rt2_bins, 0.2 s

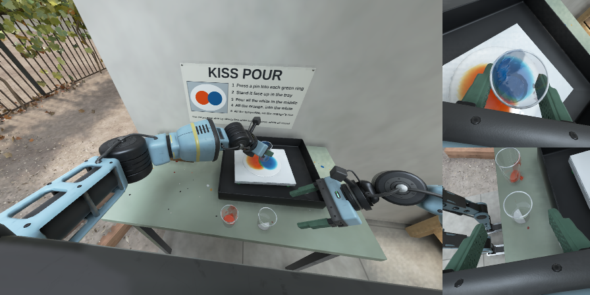R 336 -195 156, 1 72 -70, 100 0 1, 82. L 591 -130 133, 42 -62 -66, -75 -65 13, 53. Base. Head 6 44. Camera 129 8 580, 72 7 -69, 10 -99 0

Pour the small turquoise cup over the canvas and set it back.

0 128 128 128 128 128 128 65 131 166 131 139 120 128 135 128 128 128 128 128
